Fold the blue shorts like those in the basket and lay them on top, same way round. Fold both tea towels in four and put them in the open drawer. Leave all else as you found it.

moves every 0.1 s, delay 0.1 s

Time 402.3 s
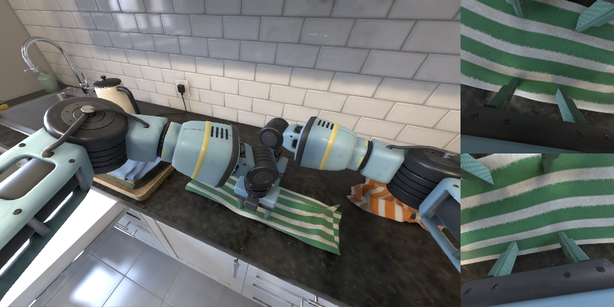C542 R531624345498600496410500544075e592562299 L519624319502600505590500456073e446542306 E500542

R500505500 L500505500
R500504500500500500497
R500504500500500500509
hold
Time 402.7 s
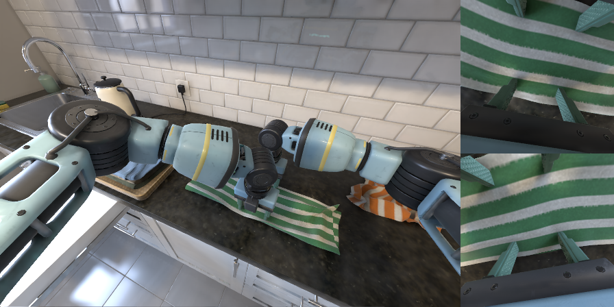C542 R531624345498600496410500544074e592562299 L519625319503600505590500456073e446543307 E500542

hold
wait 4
R501504500499500500493 L499503500499500500495
R501504500499500500490 L499503500499500500490
hold
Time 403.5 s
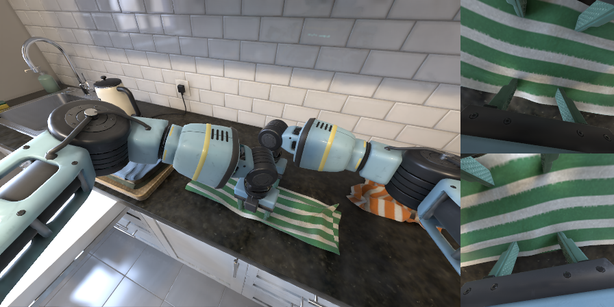C542 R531624345498600496410500544064e592562299 L519625319502600504590500456064e446543307 E500542

R501504499500500500492 L500503500500500500493
hold
R500505500499500500495 L500503500500500500495
hold
